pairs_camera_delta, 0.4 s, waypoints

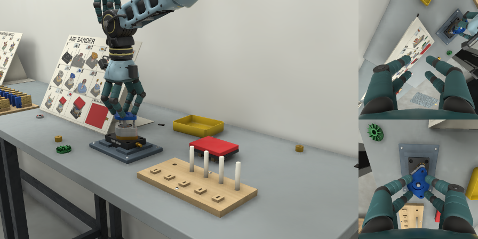R -145 -24 997, 0 95 30, 68 -22 70, 23, tips 20 -18 129, 19 21 130, -19 20 130, -19 -19 130. L -211 -303 1141, 1 96 29, -9 29 -95, 28, tips 18 22 131, 19 -22 131, -19 -22 131, -19 22 131. Base. Camera 1258, -1 -96 -29

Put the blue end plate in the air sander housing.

R: position x=+0 y=+12 z=+4 rotation rx=+0.4 ry=+0.0 rz=+0.0 grip=-16 thumb thumb_x=-2 thumb_y=+15 thumb_z=-6 index index_x=+0 index_y=-26 index_z=-12 middle middle_x=+0 middle_y=-26 middle_z=-12 ring ring_x=+0 ring_y=+25 ring_z=-12 | L: position x=+0 y=+0 z=+0 rotation rx=+0.1 ry=+0.0 rz=+0.0 grip=+1 thumb thumb_x=+0 thumb_y=-1 thumb_z=-1 index index_x=+0 index_y=+0 index_z=-1 middle middle_x=+0 middle_y=+0 middle_z=+0 ring ring_x=+0 ring_y=+0 ring_z=+0 | base forward=+0 left=+0 turn_left=+0.0
